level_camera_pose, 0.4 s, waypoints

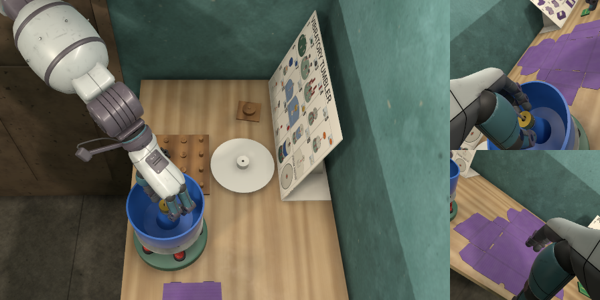R -202 892 93, 0 100 -1, 100 0 8, 119, tips 21 -14 152, 30 130 154, 6 130 154. L -100 919 466, 2 100 -1, -81 2 59, 37, tips 22 -29 153, 34 -87 155, 9 -87 154. Base. Camera 1098, 3 83 55, 100 -3 0
R449723273500600499600500508119t500500500i500500500m500500500 L475730367502600499419502559037t500500500i500500500m500500500 B500500500

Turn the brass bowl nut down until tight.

R450723273500600500600500508119 L475729367503600501401503515037i500499500m500499500
